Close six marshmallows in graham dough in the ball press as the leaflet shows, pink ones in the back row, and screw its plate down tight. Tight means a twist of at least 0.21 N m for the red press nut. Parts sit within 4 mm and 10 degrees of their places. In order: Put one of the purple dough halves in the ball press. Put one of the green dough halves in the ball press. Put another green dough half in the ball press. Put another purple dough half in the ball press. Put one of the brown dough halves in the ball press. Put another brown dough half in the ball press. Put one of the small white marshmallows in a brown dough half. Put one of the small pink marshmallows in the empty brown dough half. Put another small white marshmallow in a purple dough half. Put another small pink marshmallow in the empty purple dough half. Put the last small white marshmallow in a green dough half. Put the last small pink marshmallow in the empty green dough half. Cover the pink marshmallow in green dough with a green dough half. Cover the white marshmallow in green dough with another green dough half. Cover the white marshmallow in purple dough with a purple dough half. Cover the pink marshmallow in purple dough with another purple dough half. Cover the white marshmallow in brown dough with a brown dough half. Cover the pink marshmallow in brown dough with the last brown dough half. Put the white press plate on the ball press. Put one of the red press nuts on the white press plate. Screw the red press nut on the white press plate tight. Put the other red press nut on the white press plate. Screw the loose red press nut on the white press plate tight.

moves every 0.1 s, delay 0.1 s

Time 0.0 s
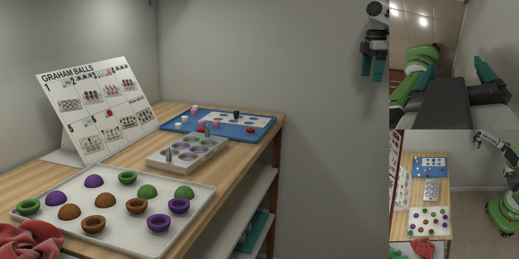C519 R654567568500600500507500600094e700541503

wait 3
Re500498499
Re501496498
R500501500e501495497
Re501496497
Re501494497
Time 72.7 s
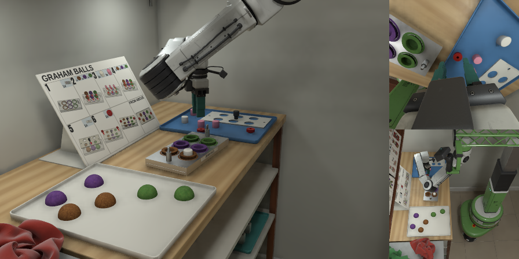C519 R504596566501600499474501597043e479547485

R505509544e504500542
R503511530
R500510516
R499505507
R499502501
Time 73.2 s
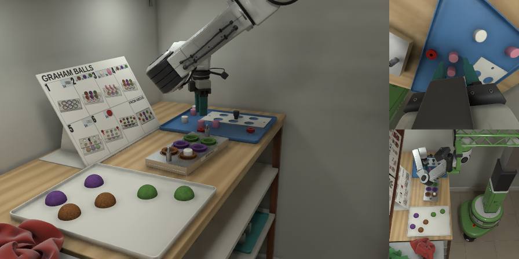C519 R506601583501600499474501597043e481548504

hold
hold
hold
R500507499
R500515498
R501519498
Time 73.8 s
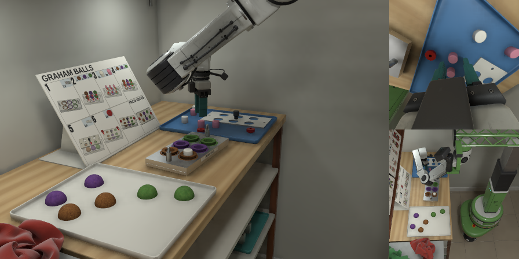C519 R506603583500600500475500597043e482548504

R500519498500500500479
R500513499
hold
R500501500
hold
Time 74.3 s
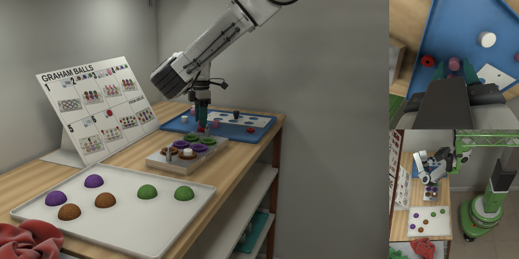C519 R506610582500600500475500597039e484551502

hold
hold
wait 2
R500493498
R499487494e494494496
R494482481e491492483
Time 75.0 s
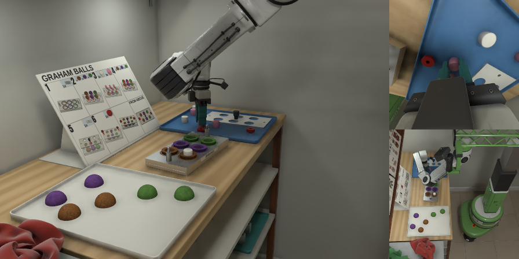C519 R506609582500600500475500597025e484551502

R490481468e491494469
R486483457e493495456
R484486451e496494450
R483489447e498492446
R483491446e501490444
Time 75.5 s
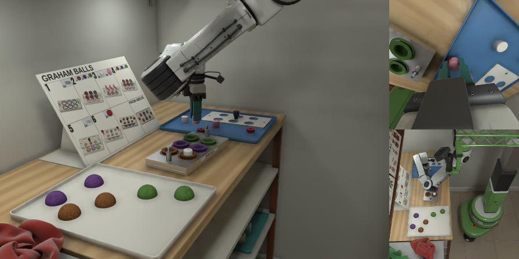C519 R500601565500600501475499597025e480548484

R484493446499500500500e505489444
R483495446e509486444
R483497446e513485444
R483499446e517484444
R483501446e520482446
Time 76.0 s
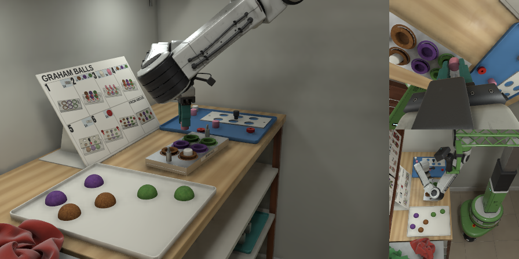C519 R491597536500600500475500597025e483542454

R483503447e523481449
R484507450e525483456
R486512456e525487464
R491517472
R496518487
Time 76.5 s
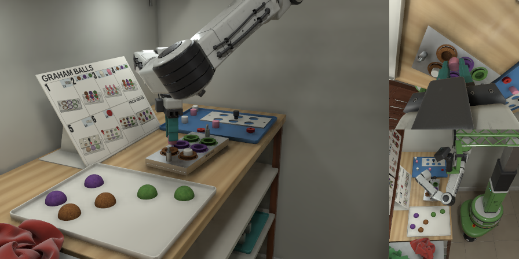C519 R482600510500600500475500597025e495533428

R499513497
R500506499
hold
R500500501
hold
hold
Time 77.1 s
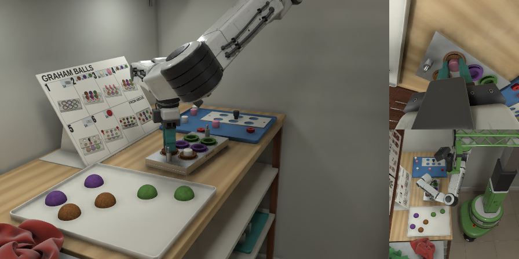C519 R481606506500600500475500597025e498534427

hold
R500500500500500500515
R500500500500500500512
hold
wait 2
R500500500
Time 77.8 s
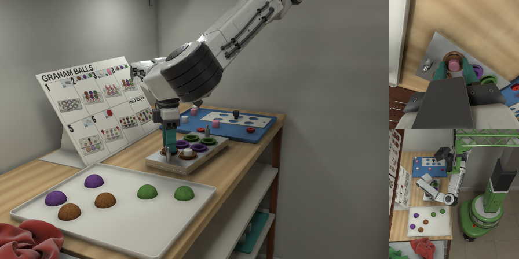C519 R481606507500600500475500597040e498534427

R500496500
R500489501
R501483510
R503480524
R504480538e473504530
R505484547e469507541
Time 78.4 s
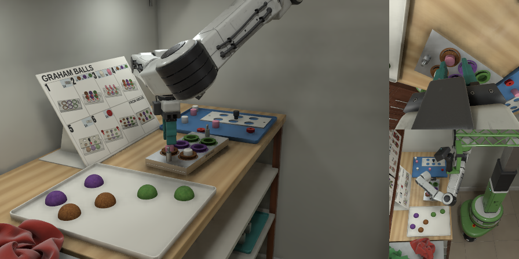C519 R481600511500600500475500597037e494534430

R505490552500500500506e470511549
R506493555e474512553
R505495555e478510554
R505497555e481508555
R506499554e485507555
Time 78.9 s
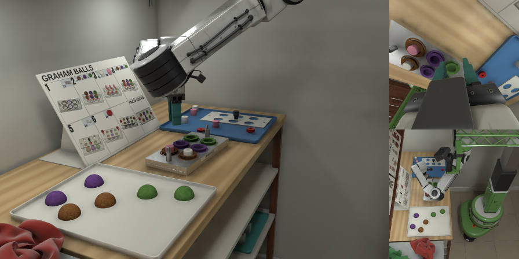C519 R484594538500600499475501597043e480538456

R506500554e488504555
R505501555e491502555
R505502555e495501554
R505503554e498499553
R505505554e501497553
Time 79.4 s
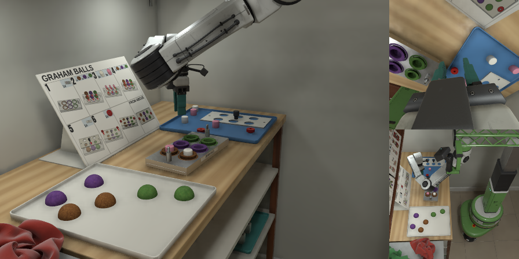C519 R488595567501600499475501597043e474540486

R504507553e504497551
R504508549e506496547
R503510540
R501511527
R500510514
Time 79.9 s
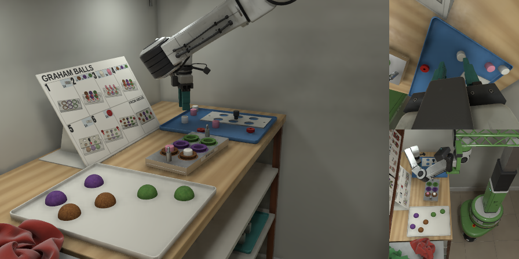C519 R491599593501600499475501597043e477539512

R499506505
hold
R499500500
hold
hold
R500507500
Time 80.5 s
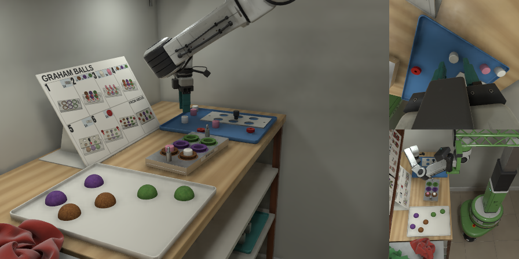C519 R491602597500600500475500597043e479539515

R500515500
R500520500
R500519500500500500479
R500513500
hold
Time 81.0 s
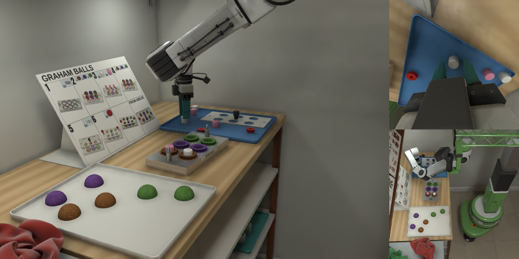C519 R491609597500600500475501597043e481543515

hold
hold
hold
hold
hold
R501495497
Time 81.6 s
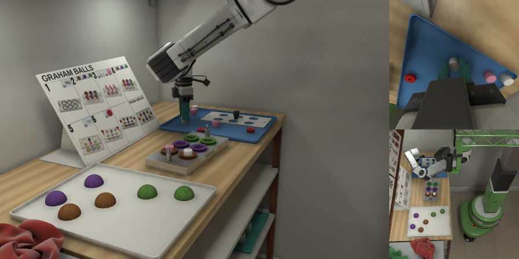C519 R491610597500600500475500597025e481543515

R502490493e495496492
R503487482e492497482
R505486469e492501470
R506486458500500500500e493504459
R508488452e495505454
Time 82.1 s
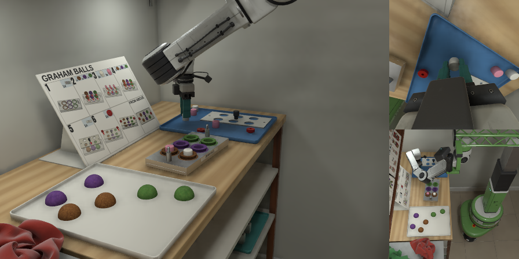C519 R492605587500600500475500597025e478543508

R509490449e498505451
R509491448e501503451
R508492448e503501451
R508494448e505500450
R508495447e507498449
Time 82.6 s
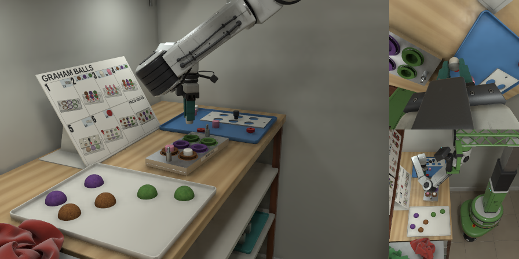C519 R496600561500600501475499597025e477544482

R508496447e509496448
R508497447e512493448
R509498448e515490447
R509500447e518487447
R508503448e522485447
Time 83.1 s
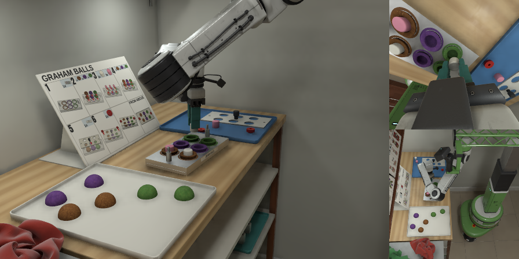C519 R500598533500600501475499597025e483542454

R507507452e524484451
R507511459e523485459
R505515474
R502516488
R500512497
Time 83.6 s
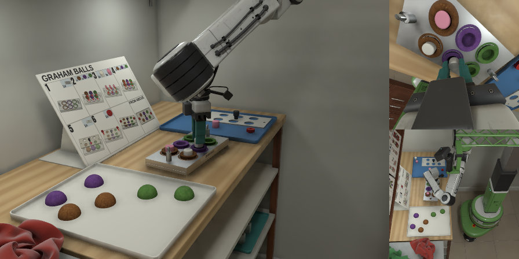C519 R503604513500600500475500597025e494535431

R499506499
R500502500
hold
hold
R500500500
hold
hold
hold
R500500500500500500512
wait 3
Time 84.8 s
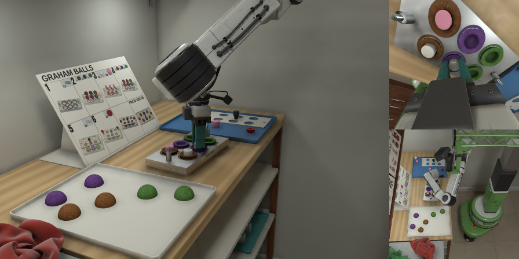C519 R503606512500600500475500597026e495536431

hold
hold
R500497501
R501490502
R502484508
R505480523
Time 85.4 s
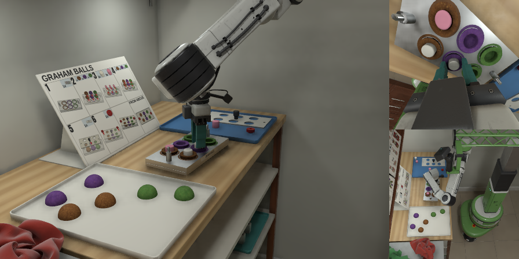C519 R503604513500600500475500597037e494535431

R510481538
R512484549
R513488553500500500506e478521563
R514492555e473508568
R514495555e475502569
